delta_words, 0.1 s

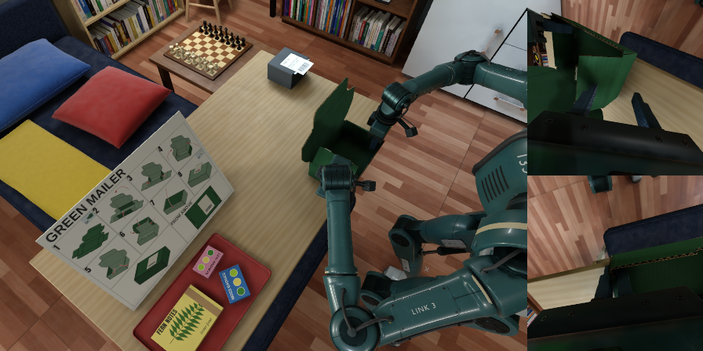R 364 852 661, 0 100 0, -58 0 -82, 9. L 193 787 489, 15 83 53, -43 54 -72, 62. Base. Camera 1704, 0 85 53, 100 0 0

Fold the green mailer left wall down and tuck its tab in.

R down 2 near 2 ccw 1 close 9 L left 12 down 2 away 26 tipnear 3 cw 1 tipleft 7 open 2
